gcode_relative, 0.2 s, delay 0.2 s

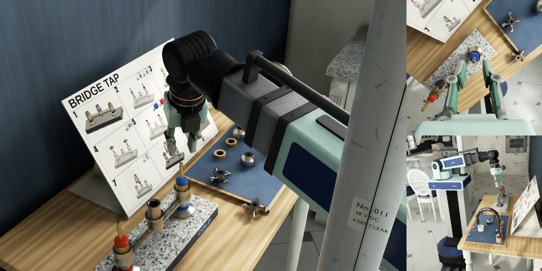R 260 556 209, 18 22 -96, 74 -67 -1, 30. Camera -357 144 724, 72 42 -55, 51 -86 0

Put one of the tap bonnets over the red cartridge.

G91 G1 X42.0 Y-7.4 Z-6.0 A-2.9 B2.9 C-4.7 S55.8
